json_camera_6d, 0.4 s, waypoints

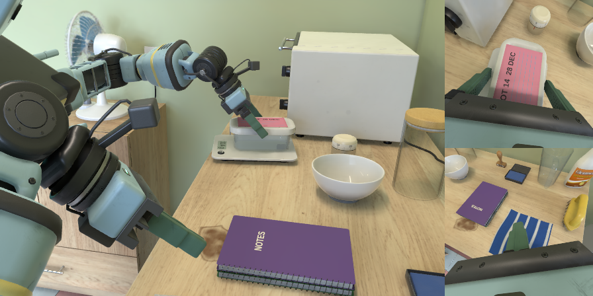R -33 103 452, 71 57 41, 36 21 -91, 0. L 101 -61 1100, 63 72 29, -1 38 -93, 110. Camera 440, 1 -92 -38
{"right": {"position": [-0.033, 0.103, 0.452], "rotation": [0.602, -0.796, 0.058, 0.360, 0.206, -0.910], "gripper": 0.000}, "left": {"position": [0.101, -0.061, 1.100], "rotation": [0.776, -0.583, -0.242, -0.006, 0.377, -0.926], "gripper": 0.110}}

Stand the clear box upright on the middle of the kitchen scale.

{"right": {"position": [-0.033, 0.104, 0.452], "rotation": [0.602, -0.796, 0.058, 0.360, 0.206, -0.910], "gripper": 0.000}, "left": {"position": [0.077, -0.126, 1.074], "rotation": [0.778, -0.581, -0.241, -0.006, 0.377, -0.926], "gripper": 0.110}}
